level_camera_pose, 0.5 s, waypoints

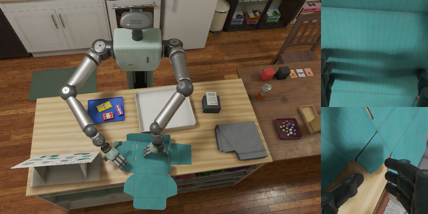R -181 1545 448, 54 73 -42, 58 -68 -44, 33, tips 0 -26 145, 23 24 146, 0 24 147, -23 24 147. L 39 1567 532, -2 100 -8, 100 2 -6, 126, tips 0 77 144, 23 -75 146, 0 -74 146, -23 -74 147. Base. Camera 1584, 4 87 49, 100 -4 0
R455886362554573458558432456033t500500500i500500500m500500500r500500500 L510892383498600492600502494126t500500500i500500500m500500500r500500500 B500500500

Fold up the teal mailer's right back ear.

R455888361554573458557432455033i500501500m500500499r500500499 L510895383499600491600500495119t500487504i500517506r500501500
